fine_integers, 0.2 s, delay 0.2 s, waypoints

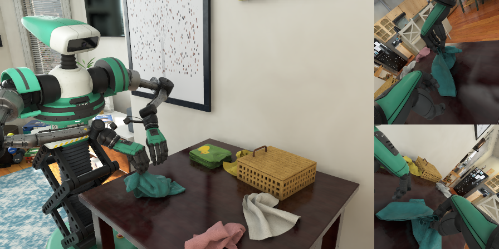R 473 17 850, 22 14 -96, 79 56 26, 2, tips 16 35 125, 22 52 126, 6 53 126, -12 47 122, -28 49 110. L 394 147 813, 9 -6 -99, -87 47 -11, 40, tips 15 -20 124, 21 -74 125, 4 -74 125, -12 -75 122, -28 -77 109. Camera 1264 -603 1352, -63 71 -32, 75 66 -3
47302,1661,85036,13732,26508,3437,249,1592,3521,12534,2162,5239,12606,586,5301,12619,-1250,4706,12201,-2765,4881,10955,39380,14736,81324,-15824,26535,-1507,3964,1524,-1958,12413,2093,-7400,12514,412,-7443,12509,-1239,-7515,12168,-2756,-7697,10901

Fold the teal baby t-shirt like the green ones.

47292,1690,85047,13727,26515,3431,0,2047,7758,10261,1853,2844,11403,496,3977,11915,-1249,4789,12198,-2751,4973,10954,39129,12370,78860,-16101,26488,-1057,3973,1471,-1922,12368,2090,-7407,12512,409,-7351,12512,-1241,-7501,12167,-2750,-7681,10901
